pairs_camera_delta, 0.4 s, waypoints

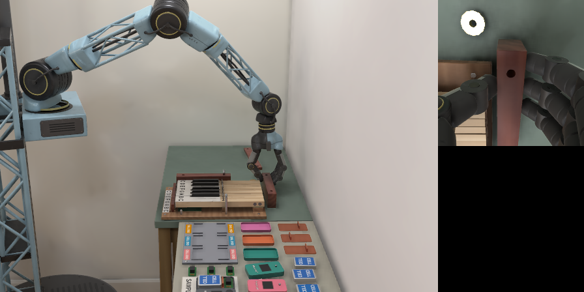R 177 111 2083, 4 95 32, 100 -4 1, 23, tips 0 -25 175, 30 21 178, 0 21 178, -30 22 178. Camera 833, 0 -95 -32

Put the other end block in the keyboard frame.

position x=+0 y=-27 z=-9 grip=-15 thumb thumb_x=+0 thumb_y=+28 thumb_z=-13 index index_x=+0 index_y=-14 index_z=-5 middle middle_x=+0 middle_y=-14 middle_z=-5 ring ring_x=+0 ring_y=-16 ring_z=-6
